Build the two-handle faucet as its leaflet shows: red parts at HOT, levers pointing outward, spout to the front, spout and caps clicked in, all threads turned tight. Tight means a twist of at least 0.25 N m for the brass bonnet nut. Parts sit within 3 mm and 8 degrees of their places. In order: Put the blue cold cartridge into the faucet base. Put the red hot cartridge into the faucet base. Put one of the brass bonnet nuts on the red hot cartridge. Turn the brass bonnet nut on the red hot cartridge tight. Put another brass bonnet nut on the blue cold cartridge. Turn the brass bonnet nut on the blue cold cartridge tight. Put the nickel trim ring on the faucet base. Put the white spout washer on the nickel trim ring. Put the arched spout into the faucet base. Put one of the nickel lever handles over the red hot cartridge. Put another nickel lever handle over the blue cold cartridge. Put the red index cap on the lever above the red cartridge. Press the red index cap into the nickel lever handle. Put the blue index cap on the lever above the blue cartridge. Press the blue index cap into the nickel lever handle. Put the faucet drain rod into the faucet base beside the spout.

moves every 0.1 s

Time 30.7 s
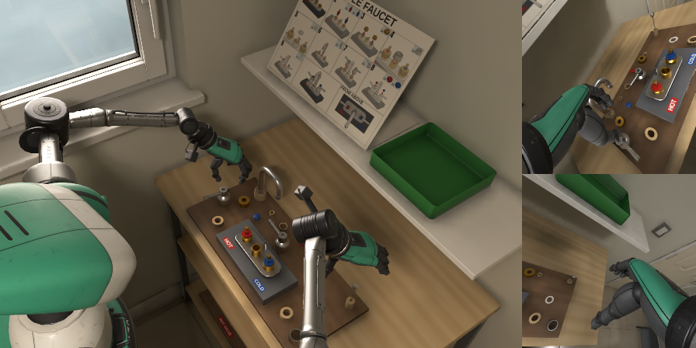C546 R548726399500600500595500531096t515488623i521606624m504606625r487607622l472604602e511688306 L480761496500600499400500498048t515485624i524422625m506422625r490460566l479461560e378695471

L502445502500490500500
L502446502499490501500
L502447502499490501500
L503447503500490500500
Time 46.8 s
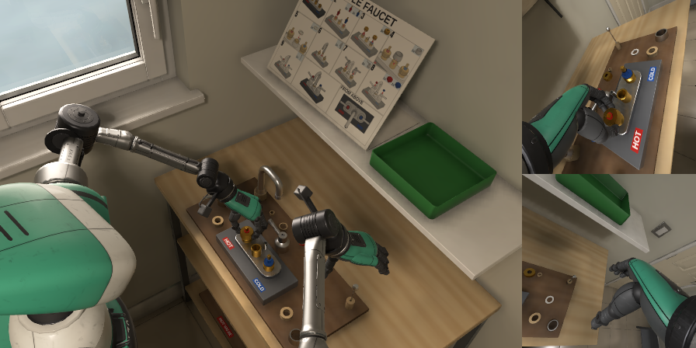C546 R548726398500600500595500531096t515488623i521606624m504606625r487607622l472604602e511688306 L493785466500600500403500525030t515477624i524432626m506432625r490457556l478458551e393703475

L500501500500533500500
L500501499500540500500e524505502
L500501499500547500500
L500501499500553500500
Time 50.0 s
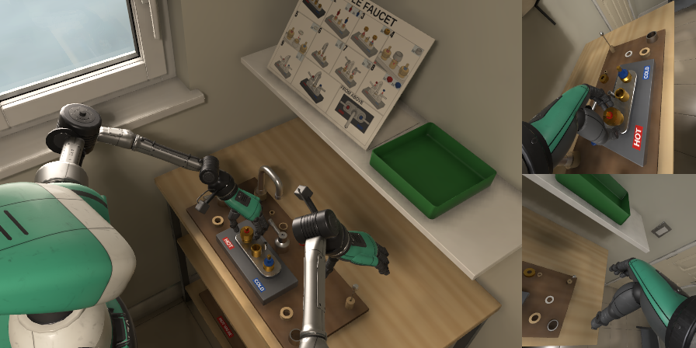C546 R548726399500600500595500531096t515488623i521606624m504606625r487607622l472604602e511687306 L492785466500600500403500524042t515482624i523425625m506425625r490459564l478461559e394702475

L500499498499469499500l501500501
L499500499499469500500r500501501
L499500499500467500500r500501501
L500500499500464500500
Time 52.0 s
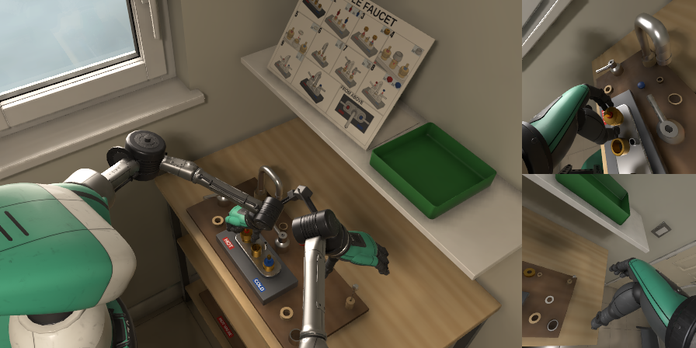C546 R548726398500600500595500531096t515488623i521606624m504606625r487607622l472604602e511688306 L493785465501600501566500425037t515479624i524427625m506427625r490460566l479461559e431716468

Lt500495500i500505500m500505500
Lt500496500i500499500m500500499
Lt500496500m500499500
Lt500496499i500503499m500503499
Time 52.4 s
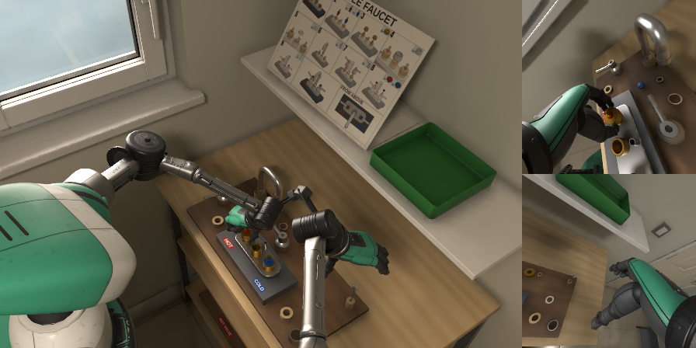C546 R548726398500600500595500531096t515488623i521606624m504606625r487607622l472604602e511688306 L493785465501600501566500425034t515476625i524426625m506428625r490460566l479461559e431716468

L500500500t501490498i499508499m500507499r500500497l500500498
Lt501485496i499511498m500511497
L500500500500514500500t501485496r500500497l501500497
L500500500500535500500t502483495r500500497e483488509
L499500500500551500500l501499498
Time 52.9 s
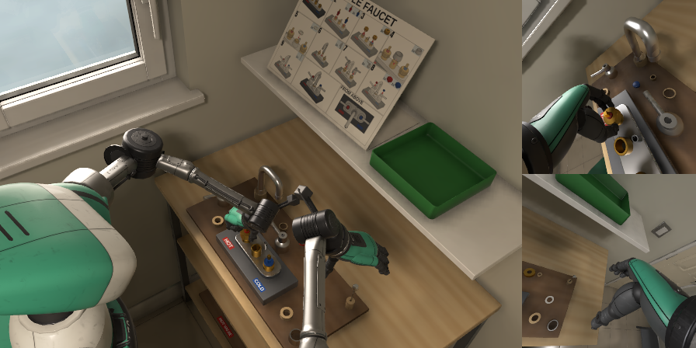C546 R548726398500600500595500531096t515488623i521606624m504606625r487607622l472604602e511688306 L493785465501600501548500412030t515475624i524429625m506430625r490460563l479461556e428715470

L499500501500556500500r500500497l500500498
L499500501500557500500t501484496r500500497l500500498
L500500501500557500500
L500500500500556500500r500499497l500499498
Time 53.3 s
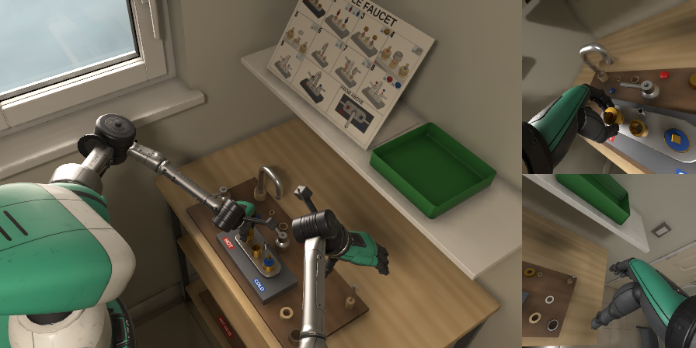C546 R548726398500600501595500531096t515488623i521606624m504606625r487607622l472604602e511688306 L492785466501600500470501405030t515475624i524430625m506430625r490460559l479460554e410709475

L500500500499556500500
L500500500499554500500
L500500499499551500500r500499499l500499498
L500500499499547499500
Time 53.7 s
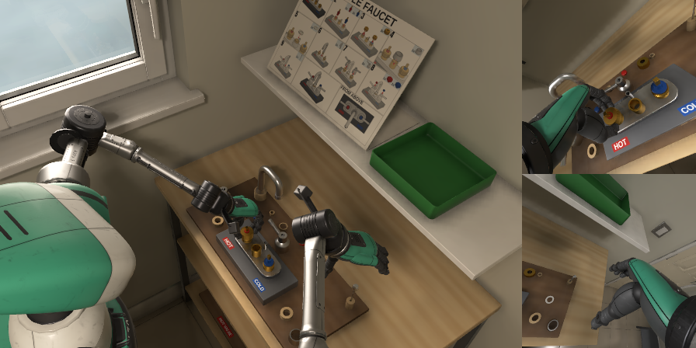C546 R548726399500600500595500531096t515488623i521606624m504606625r487607622l472604602e511688306 L492785466499600500412499453030t515475624i524429625m506430625r490459557l478459552e395703475

L500500499499540499500
L500500499499534499500r500499499
L500500499500531499500
L500500500500531500500
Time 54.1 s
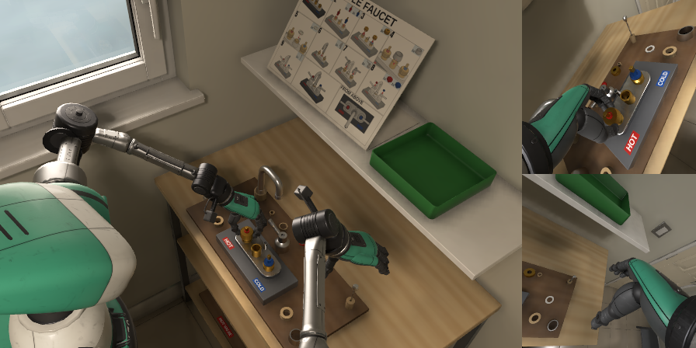C546 R548726399500600500595500531096t515488623i521606624m504606625r487607622l472604602e511688306 L492785466500600499400500503030t515475624i524430625m506430625r490458556l478459551e392702475

L500500500500532500500
L500500500500533500500
L500500500500534500500
L501500500500542500500e527505502
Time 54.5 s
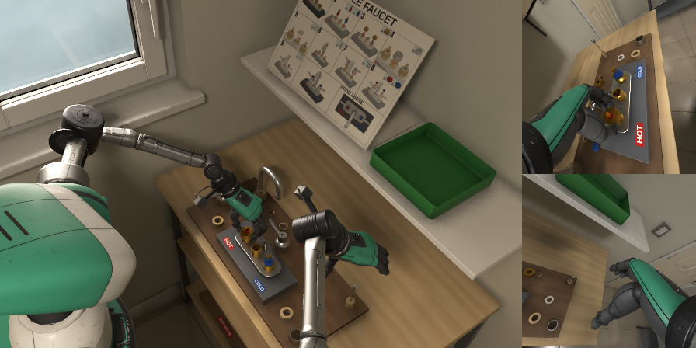C546 R548726398500600500595500531096t515488623i521606624m504606625r487607622l472604602e511688306 L493785466499600500412500548030t515475624i524429625m506430625r490458556l478459551e396704475

L501500499500550500500
L501500499500555500500
L501500499500556500500
L500500499501557501500e552509492
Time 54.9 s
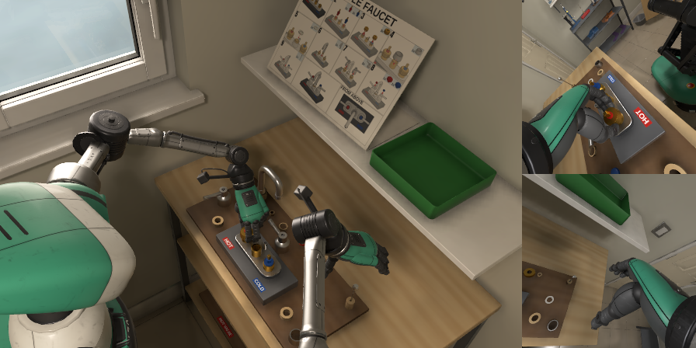C546 R548726399500600500595500531096t515488623i521606624m504606625r487607622l472604602e511687306 L493785466500600500468500595030t516475624i524430625m506431625r490458556l478459551e413708475

L500500499501557501500
L500500499501557501500
L500499499501554501500e543502485
L500499499501535501500
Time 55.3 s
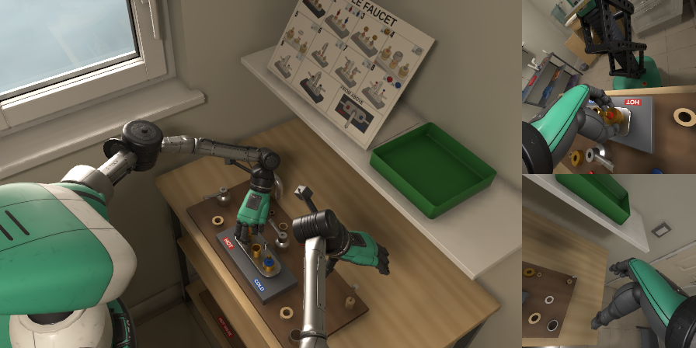C546 R548726399500600500595500531096t515488623i521606624m504606625r487607622l472604602e511688306 L493785465500600500545500589030t516476624i524430625m506431625r490458556l478459551e432710470

L500499500501514501500
hold
Lt499483495r499499500
hold
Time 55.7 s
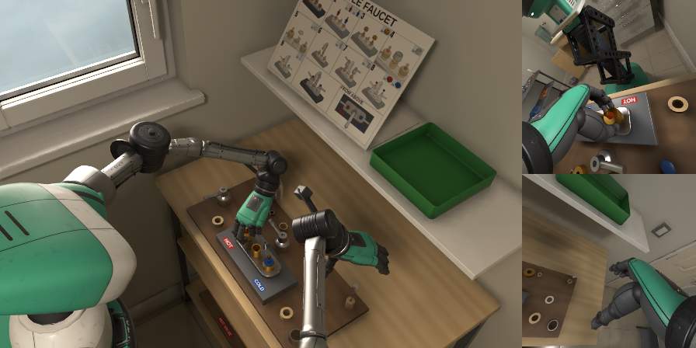C546 R548726399500600500595500531096t515488623i521606624m504606625r487607622l472604602e511688306 L493785465500600500555500583030t516476624i524430625m506431625r490458556l478459551e434710469

hold
hold
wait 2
L499499500500499500500t499491498i500504499m500504499
L499499500500497500500t501500500i500501500m500501500
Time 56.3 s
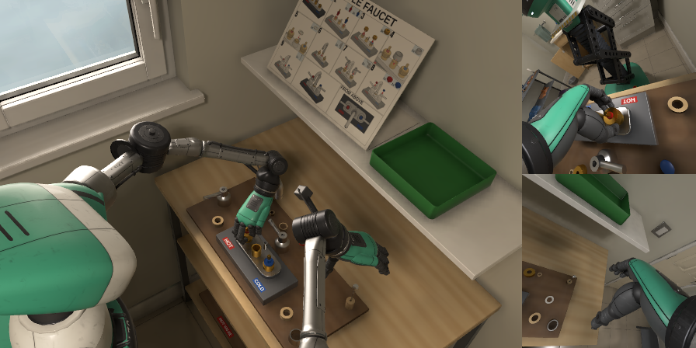C546 R548726398500600500595500531096t515488623i521606624m504606625r487607622l472604602e511688306 L493785465500600500555500584031t516476624i524430625m506431625r489457556l478459551e434710469

L500499500500494500500t500501500i500499500m500499500
L500499500500489500500t500501500i500498500m500498500
L499500500500471500500t500501500i500497500m500498500
L499500501500452500500t500502500i500497500m500497500
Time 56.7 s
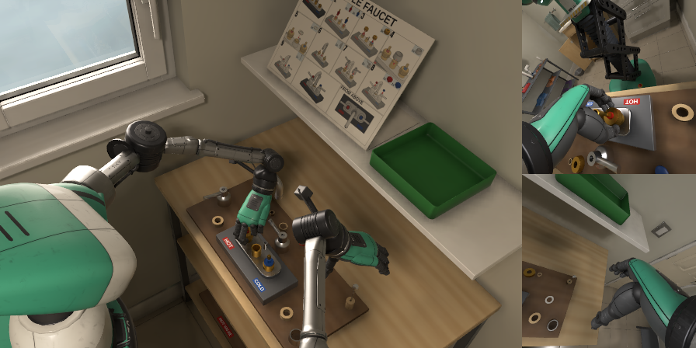C546 R548726398500600501595500531096t515488623i521606624m504606625r487607622l472604602e511688306 L493785465499600501536500593035t515478624i524427625m506429625r489457556l478459551e430710470

L498500501500441499500t501503500e451493516
L499499501500439499500m500498500
L498499500500438499500t500502500m500498500r500502504l501502503
L499499500499440499500r500501503l501502505
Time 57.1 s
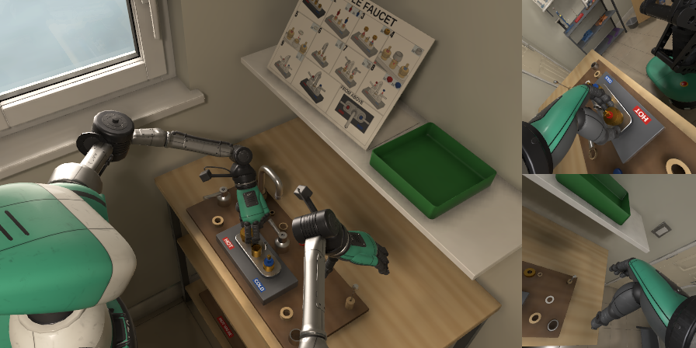C546 R548726399500600500595500531096t515488623i521606624m504606625r487607622l472604602e511688306 L493785466498600501454498589040t516481624i524425625m506426625r490458557l478459551e410707475

L499498499499447498500r500502507l500501504
L499499499499456498500l500500505
L499500499500461499500r500501505
L499500499500464499500l501501504
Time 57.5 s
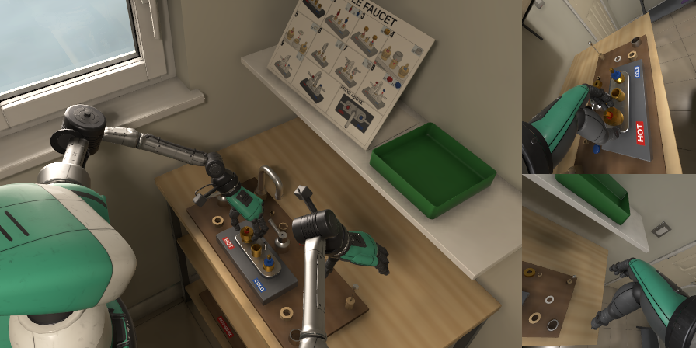C546 R548726398500600501595500531096t515488623i521606624m504606625r487607622l472604602e511688306 L492785466499600500409499541041t516481624i524425625m506425625r490460564l478461558e395703475

L500499499500467499500r500500502l501500502
L500499498499469499500
L500499498499469500500
L500499499500467500500
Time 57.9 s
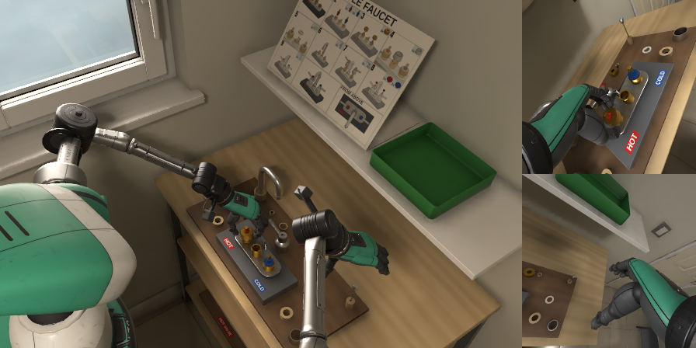C546 R548726398500600500595500531096t515488623i521606624m504606625r487607622l472604602e511688306 L492785465500600499400500496041t516481624i524425625m506425625r490460566l479461559e391702475

L500500500501464500500
L500500500501462500500
L501499500500456500500e522506502
L501500500500448500500
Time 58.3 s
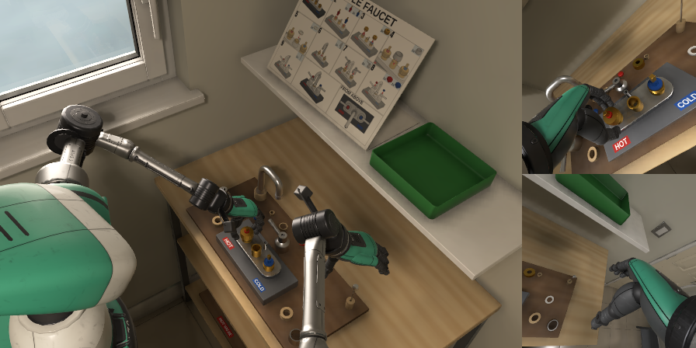C546 R548726398500600500595500531096t515488623i521606624m504606625r487607622l472604602e511688306 L492785466501600499417500444041t516481624i524425625m506425625r490460566l479461560e395704475

L501499500501441500500
L500501500501438501500e553513498
L501500500500438501500
L501499500500439501500
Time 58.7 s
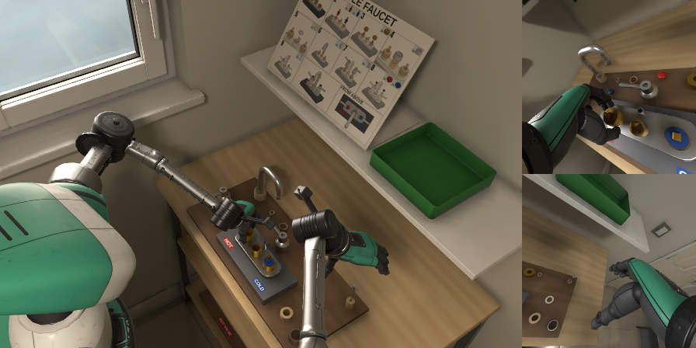C546 R548726398500600500595500531096t515488623i521606624m504606625r487607622l472604602e511688306 L493785466503600500487500401041t516481624i524425625m506425625r490460566l479461560e414709475

L499500498500439502500
L500500498500439502500
L500500498500453502500e531510487
L500500498500477502500
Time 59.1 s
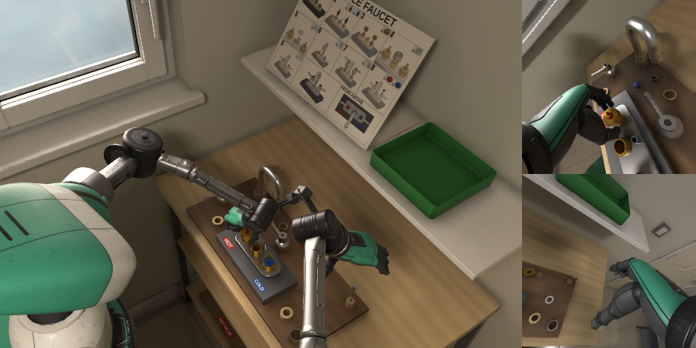C546 R548726398500600500595500531096t515488623i521606624m504606625r487607622l472604602e511688306 L493785465502600501562500422041t516481624i524425625m506425625r490460566l479461560e430715469

L500499500500494501500
hold
Lm500501500
Lt499495500i500505500m500505500
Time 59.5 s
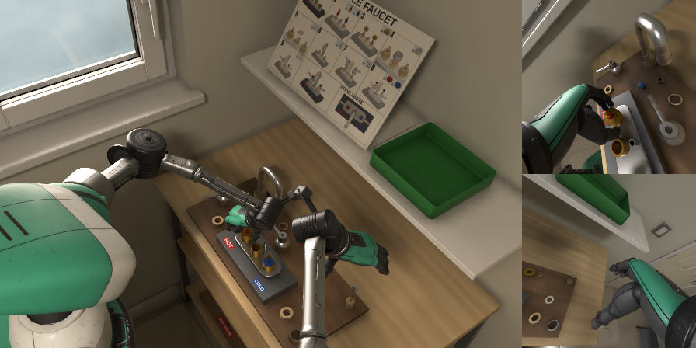C546 R548726398500600500595500531096t515488623i521606624m504606625r487607622l472604602e511688306 L493785465501600501566500425041t516481624i524425625m506425625r490460566l479461560e432715469

hold
Li500505500m500505500
Lt500496500i499500500m500501500
Li499502499m500502499
Lt501490498i499505499m500505498r500500498l500500498
Lt501484496i499509498m499508497r500500497
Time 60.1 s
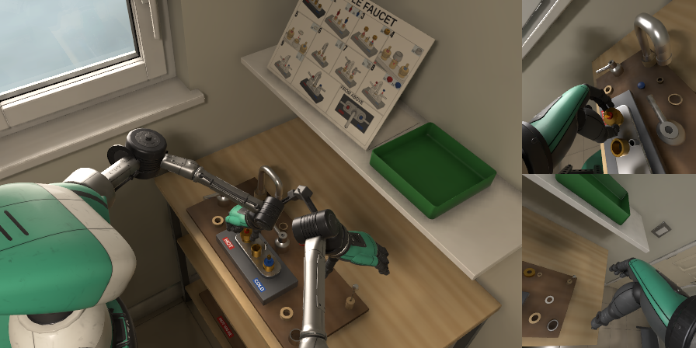C546 R548726398500600500595500531096t515488623i521606624m504606625r487607622l472604602e511688306 L493785465501600501566500425033t515477625i524429625m507429625r490460566l479461559e432715469

Ll501500497
L499500500500514500500t502484496i499510499m500509498r500500497
L499500500499536500500i499510498r500500497l501499498
L498500500499551500500t501484496l500500498
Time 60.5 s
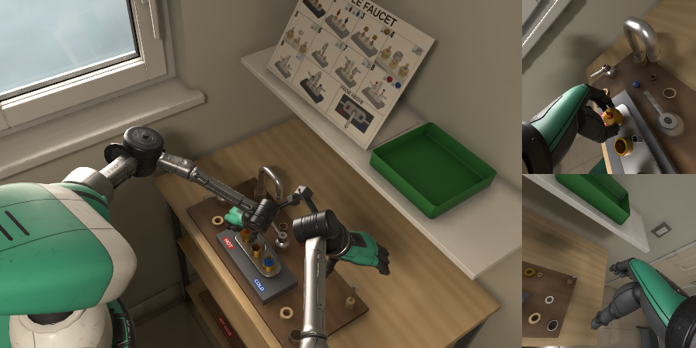C546 R548726398500600500595500531096t515488623i521606624m504606625r487607622l472604602e511688306 L493785465501600501555500417030t516476624i524430626m506430625r490460562l479461556e428714470

L499500500500556500500r500500497l500500498
L499500500500556499500
L499500500500556499500t499483496r500499497l500499498e454483509
L499500500500557500500
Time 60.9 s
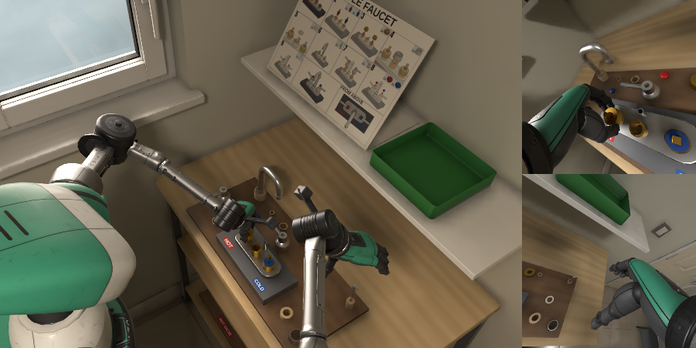C546 R548726399500600501595500531096t515488623i521606624m504606625r487607622l472604602e511688306 L492785466501600500470500405030t516476624i524430625m506431625r490460559l479460554e411708475

L499500499499557500500
L499500499499555499500r500499498l500499498
L499500499499551499500
L499500499499546499500
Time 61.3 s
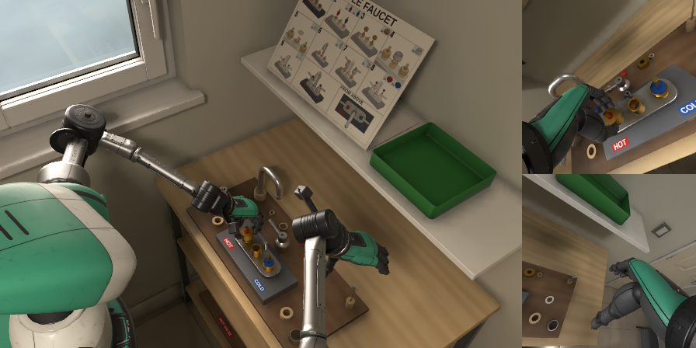C546 R548726399500600500595500531096t515488623i521606624m504606625r487607622l472604602e511688306 L492785466500600500412500453030t515475624i524430625m506430625r490458557l478459551e395703475

L499500500499539499500t500485496r500499499
L499500500499534499500
L500500500499532500500
L500500501499531500500
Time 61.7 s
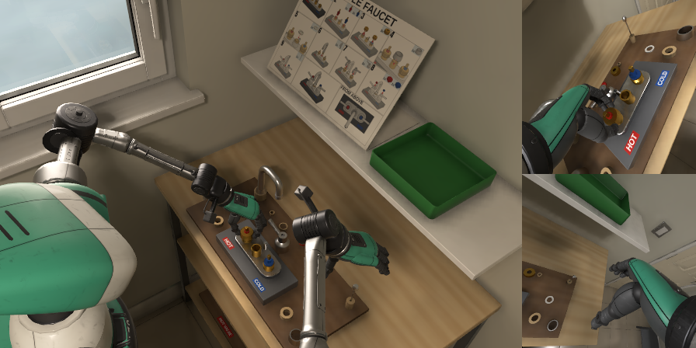C546 R548726398500600500595500531096t515488623i521606624m504606625r487607622l472604602e511688306 L492785466500600500400500504030t514475624i524430625m506430626r490458556l478458551e392702475

L500500501500531500500
L500500501500531500500
L500501500500532500500
L500501500500540500500
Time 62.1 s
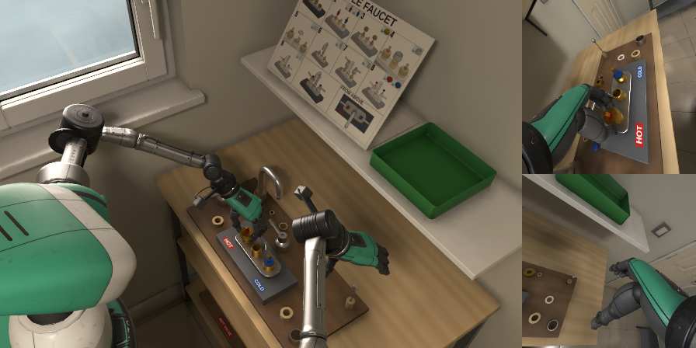C546 R548726398500600501595500531096t515488623i521606624m504606625r487607622l472604602e511688306 L492785466500600500412500547030t515475624i524430625m506430625r490458556l478458551e396703475

L500500500500549501500e535507501
L501500500500555501500
L501500500500556501500
L500500499500557500500e553510493
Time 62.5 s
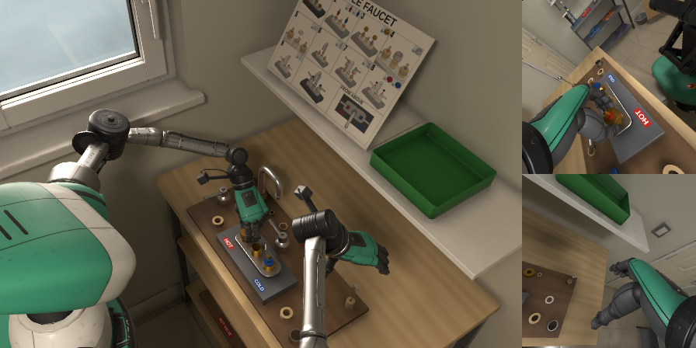C546 R548726399500600500595500531096t515488623i521606624m504606625r487607622l472604602e511687306 L493785465500600500466500594030t514476624i524430625m506430625r490458556l478458551e412707475

L500500499500557500500
L501500499501557501500t502483495i499508498r500499500
L501500499501554501500
L500499500501537501500e529499488
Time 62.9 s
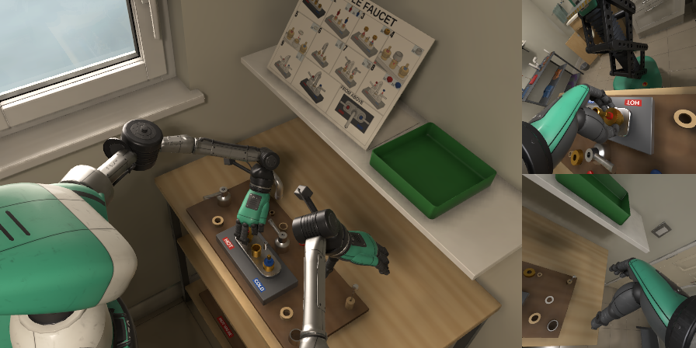C546 R548726399500600500595500531096t515488623i521606624m504606625r487607622l472604602e511688306 L493785465500600499544501590030t516476624i524431625m506431625r490457556l478458551e431710470

L500499500
hold
L500500500501500500500
L500499500t499486497i499506499m500506498
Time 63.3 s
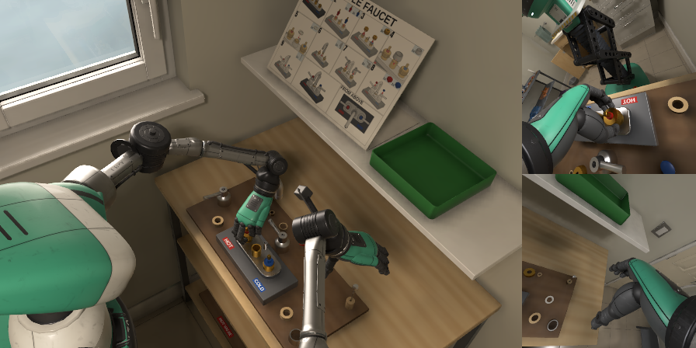C546 R548726399500600500595500531096t515488623i521606624m504606625r487607622l472604602e511687306 L493785465499600500555500583030t516476624i524430625m506431625r490457556l478458551e435709468

L500499500501499500500t500495499i500502499m500502499
L500499500501497500500t500501500i500499500m500499500
L500500500500494500500t500501500i500499500m500499500
L499500500500490500500t500502500i500499500m500499500
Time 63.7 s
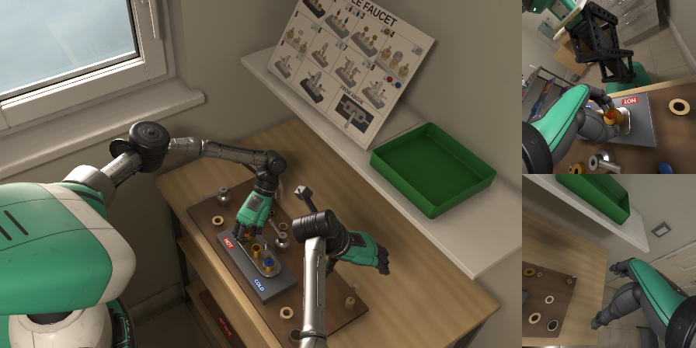C546 R548726398500600501595500531096t515488623i521606624m504606625r487607622l472604602e511687306 L493785465499600500550500586034t516478624i524429625m506429625r490457556l478458551e434709469

L499500500500473500500t500502500i500498500m500498500
L499500501500454499500t500503500i500496500m500496500
L499500501500442499500t500503500i500497500m500497500e451494516
L498499501499439499500t500502500m500497500r500502503l500501504
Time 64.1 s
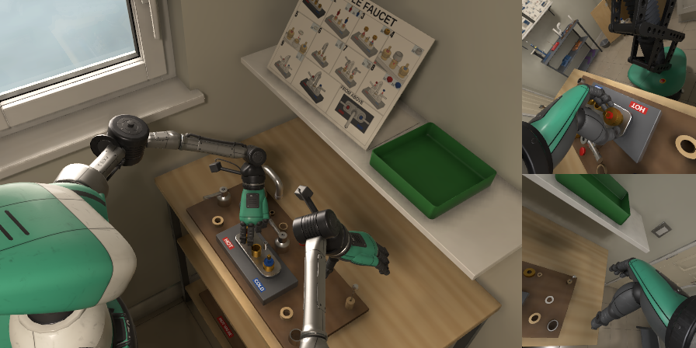C546 R548726399500600500595500531096t515488623i521606624m504606625r487607622l472604602e511688306 L493785465499600501488499599041t515481624i524425625m506426625r490457556l478459551e421709473

L498499500499438499500r500503504l500501503
L499499500499439499500i499500500r500502506l501502506
L499499500499447499500l500500503
L499499500499455499500l500500503
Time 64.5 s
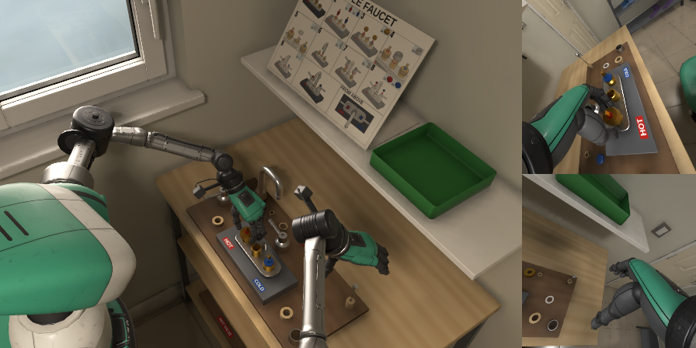C546 R548726398500600501595500531096t515488623i521606624m504606625r487607622l472604602e511688306 L492785466499600499420500560042t515482624i524425625m506425625r490459562l478460557e401705476

L499499500500460499500r500500502l500500502
L500499499500464499500r500500502
L500499498500467499500r500500502
L499499498500469500500r500500502l501500501
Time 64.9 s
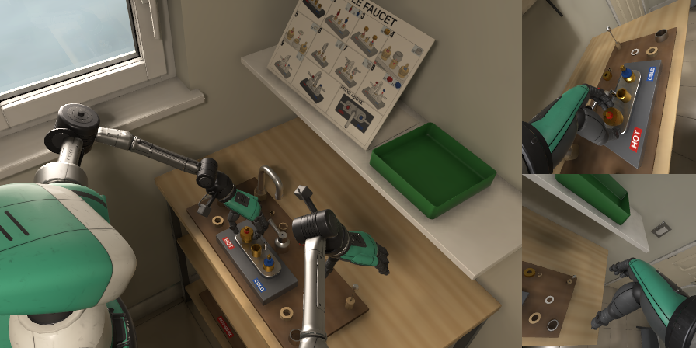C546 R548726398500600500595500531096t515488623i521606624m504606625r487607622l472604602e511688306 L492785466500600499401500514042t515482624i523425625m506425625r490459564l478460558e393702475

L499500498499469500500
L500500499500467500500
L500500500500464500500l500501501
L501499500500463500500
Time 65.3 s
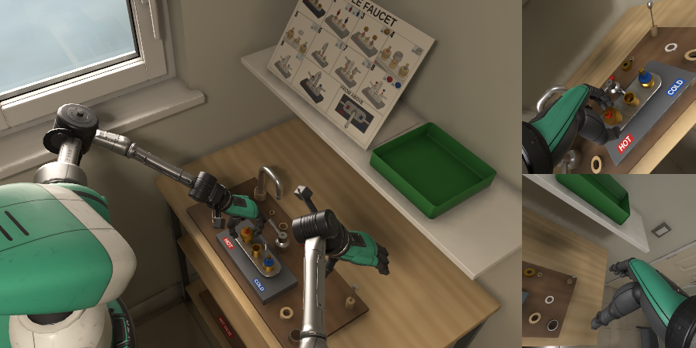C546 R548726398500600500595500531096t515488623i521606624m504606625r487607622l472604602e511688306 L492785466500600499406500466042t515482624i523425625m506425625r490460566l479461560e392703475

L501499500500457500500e520503503
L501500500501448501500
L502499501501441500500
L500501500501439501500
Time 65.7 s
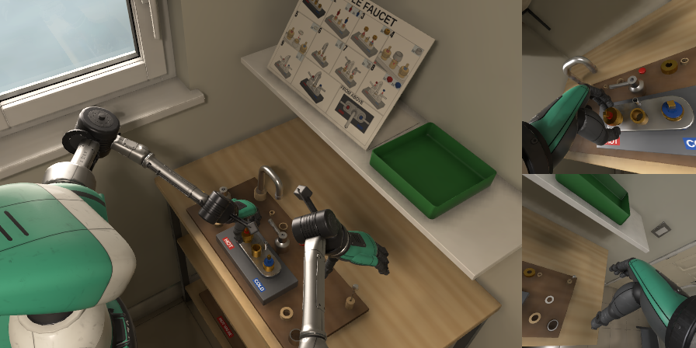C546 R548726398500600500595500531096t515488623i521606624m504606625r487607622l472604602e511688306 L492785466502600499454500411042t515482624i523425625m506425625r490460566l479461560e404705476

L500500500501438501500
L500500499500438502500
L500500499500438502500e549515486
L500500498500439502500
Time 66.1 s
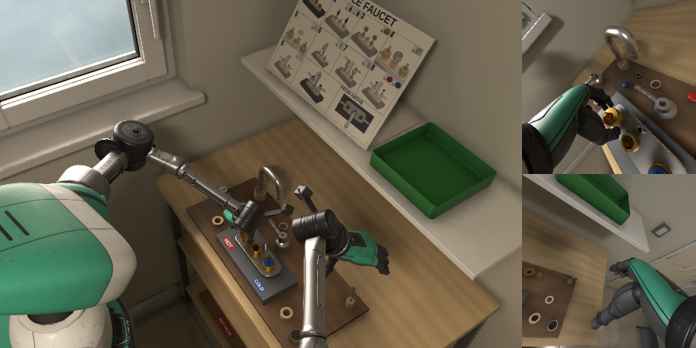C546 R548726398500600500595500531096t515488623i521606624m504606625r487607622l472604602e511688306 L492785466503600500528499404042t515482624i523425625m506425625r490460566l479461560e423712472

L500499498500452502500
L499500498500475502500
hold
hold
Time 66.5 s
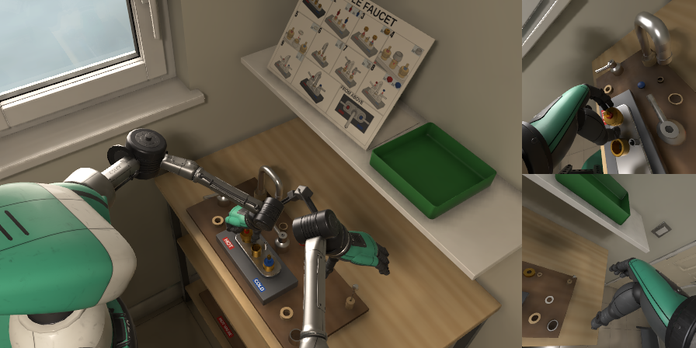C546 R548726399500600500595500531096t515488623i521606624m504606625r487607622l472604602e511687306 L492785465501600501566500425042t515482624i523425625m506425625r490460566l479461560e431715469

L500500500499500500500
hold
hold
hold
Lt500498500i500502500m500503500
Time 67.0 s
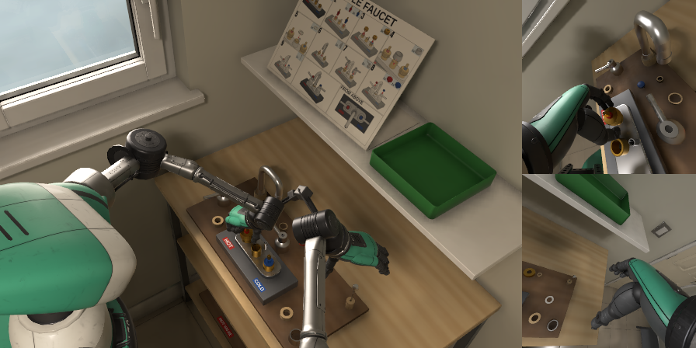C546 R548726398500600500595500531096t515488623i521606624m504606625r487607622l472604602e511687306 L493785465501600500566500425042t515482624i523425625m506425625r490460566l479461560e431715469

Lt500495500i500504500m500505500
Li500504500m500505500
Lt499496500i500504500m500505500
Lt499496500i500499500m500501500
Lt500497500i500501500m500502499
Lt501491498i500505499m500505498r500500498l500499498
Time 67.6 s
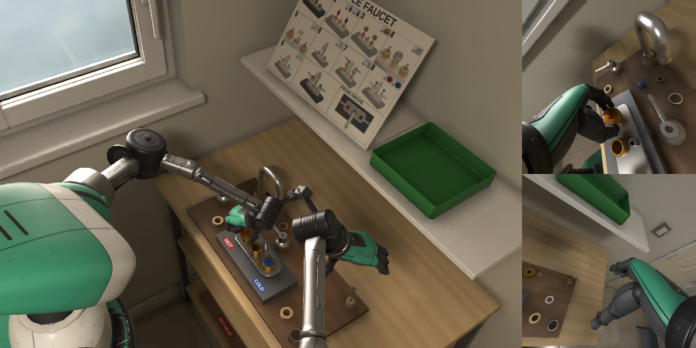C546 R548726398500600500595500531096t515488623i521606624m504606625r487607622l472604602e511687306 L492785465501600500566500425033t515477624i524428625m506429626r490460566l479461560e431715469

Lt502485496i499508498m500509497r500500497l501500497
L500499500500504500500t501487497m500508498l501499497
L499499500500522500500t501486497i499508499m499509498r500500497l501499497
L499500501500543500500r500500497e478487511
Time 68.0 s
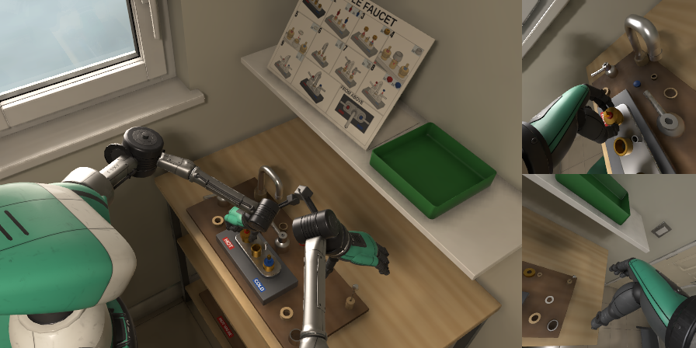C546 R548726398500600500595500531096t515488623i521606624m504606625r487607622l472604602e511687306 L492785465501600500550500413031t516476624i524429625m506431625r490460562l479460556e429715469

L499500500500554499500l500500498
L500500500500556499500t501484496i499508498m500508497r500500497l500500498
L500500500500557500500t501483496l500500498
L500500500500557500500r500499497l500499498
